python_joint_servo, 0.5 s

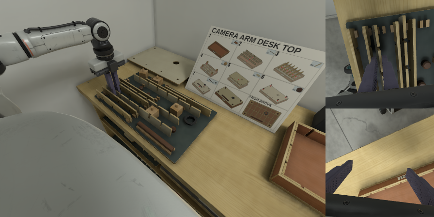R joints 128 82 -109 123 -76 102 -107, 335 -368 161, 0 0 -100, 53 85 0, 128. L joints 95 90 -97 93 90 -88 -86, 372 552 48, 0 1 -100, 100 0 0, 12. Torso joints 353. Base. Head 41 46. Camera 130 53 463, 52 46 -72, 66 -75 0
right.servo_j([2.229, 1.435, -1.906, 2.143, -1.325, 1.787, -1.860])
right.gripper.move(0.128)
left.servo_j([1.655, 1.563, -1.691, 1.631, 1.563, -1.539, -1.503])
left.gripper.move(0.012)
torso.move(0.353)
base.move(0.000, 0.000, 0.000)
head.move(0.722, 0.803)

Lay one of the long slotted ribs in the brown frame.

left.servo_j([1.647, 1.568, -1.695, 1.635, 1.562, -1.521, -1.505])
